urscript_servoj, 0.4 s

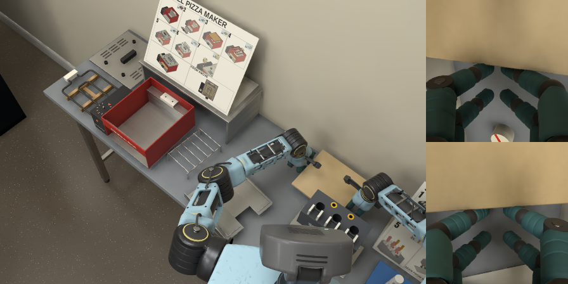R joints 81 31 -105 79 76 -60 72, 570 -145 909, 21 3 -98, 93 -31 19, 14, tips 18 -16 131, 19 14 131, -19 15 131, -19 -14 131. L joints 58 15 -62 56 54 -64 16, 647 81 909, 33 -21 -92, -88 29 -38, 6, tips 18 11 132, 19 -11 131, -19 -11 132, -19 11 131. Torso joints 791. Base. Camera -200 57 2237, 50 23 -84, 42 -91 1
servoj([1.4194, 0.5377, -1.8335, 1.3852, 1.3331, -1.0535, 1.2569]) # right
rq_move(224) # right
set_thumb([0.018, -0.016, 0.131]) # right
set_index([0.019, 0.014, 0.131]) # right
set_middle([-0.019, 0.015, 0.131]) # right
set_ring([-0.019, -0.014, 0.131]) # right
servoj([1.0161, 0.2539, -1.0842, 0.9757, 0.9344, -1.1156, 0.2755]) # left
rq_move(241) # left
set_thumb([0.018, 0.011, 0.132]) # left
set_index([0.019, -0.011, 0.131]) # left
set_middle([-0.019, -0.011, 0.132]) # left
set_ring([-0.019, 0.011, 0.131]) # left
set_torso([0.791])
set_base([0.000, 0.000, 0.0000])

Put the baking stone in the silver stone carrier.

servoj([1.4671, 0.5601, -1.7975, 1.4339, 1.3598, -1.1136, 1.2556]) # right
rq_move(223) # right
set_thumb([0.019, -0.015, 0.131]) # right
set_index([0.019, 0.016, 0.131]) # right
set_ring([-0.019, -0.015, 0.131]) # right
servoj([1.0458, 0.2783, -1.0635, 1.0560, 0.9453, -1.1910, 0.3074]) # left
rq_move(242) # left
set_thumb([0.019, 0.011, 0.131]) # left
set_ring([-0.019, 0.011, 0.132]) # left
set_base([0.000, 0.000, 0.0003])
